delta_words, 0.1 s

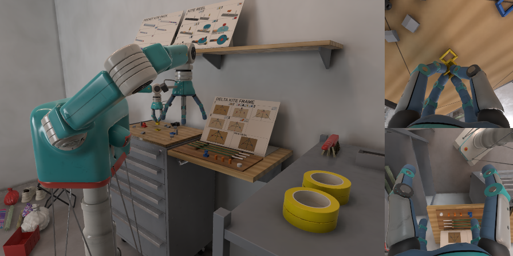R -30 162 837, 0 100 0, -2 0 100, 126, tips 0 -73 123, 72 0 123, 0 72 123, -72 0 123. L -239 337 1629, -1 100 0, 75 0 -66, 7, tips 0 11 122, 14 0 122, 0 -9 122, -14 0 122. Base. Camera 431, 0 24 97, 100 0 0

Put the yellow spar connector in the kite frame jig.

R right 0 L down 15 away 1 close 7t500491495i485500491m500515491r515500491
